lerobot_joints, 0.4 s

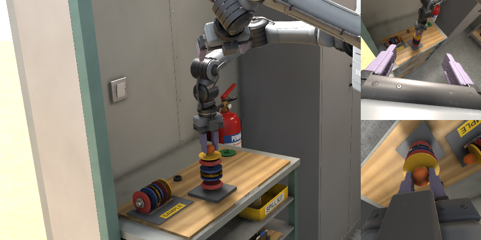R joints 92 48 -109 90 -73 1 26, 512 -324 190, -1 -1 -100, 96 28 -1, 33. L joints 109 46 -80 85 -65 51 -110, 537 119 613, -3 -84 -54, -100 -2 9, 94. Torso joints 760. Base. Camera 773 1344 835, -9 -95 -30, -99 12 -7
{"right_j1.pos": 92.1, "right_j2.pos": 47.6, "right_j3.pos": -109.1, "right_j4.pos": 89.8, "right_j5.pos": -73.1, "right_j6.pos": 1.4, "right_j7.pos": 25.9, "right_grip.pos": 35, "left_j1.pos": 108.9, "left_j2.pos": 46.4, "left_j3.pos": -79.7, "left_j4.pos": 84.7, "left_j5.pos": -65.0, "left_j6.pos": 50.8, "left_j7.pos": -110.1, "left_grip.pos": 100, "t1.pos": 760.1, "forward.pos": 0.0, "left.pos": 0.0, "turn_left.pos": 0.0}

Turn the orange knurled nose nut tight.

{"right_j1.pos": 92.6, "right_j2.pos": 47.8, "right_j3.pos": -109.7, "right_j4.pos": 90.2, "right_j5.pos": -72.4, "right_j6.pos": 1.5, "right_j7.pos": 74.4, "right_grip.pos": 28, "left_j1.pos": 108.9, "left_j2.pos": 46.2, "left_j3.pos": -79.4, "left_j4.pos": 84.5, "left_j5.pos": -65.4, "left_j6.pos": 50.8, "left_j7.pos": -110.3, "left_grip.pos": 100, "t1.pos": 758.8, "forward.pos": 0.0, "left.pos": 0.0, "turn_left.pos": 0.0}
